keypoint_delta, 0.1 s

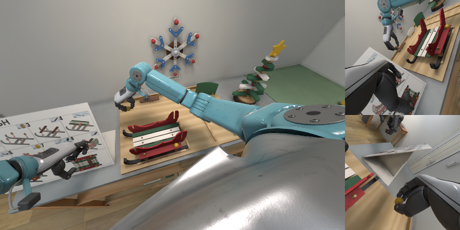R -228 444 395, -5 98 17, -97 -1 -26, 16, tips 15 31 124, 24 62 126, 6 62 125. L -328 428 122, 1 100 0, -18 0 -98, 27, tips 16 -18 107, 16 -76 108, 6 -43 74. Base. Head -35 52. Camera 594, 0 79 62, 100 0 0

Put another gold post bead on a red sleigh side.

R522482455485500495515500500t501506499i499496499m500499500 Lt500500501i499500500m500500500 B500500500
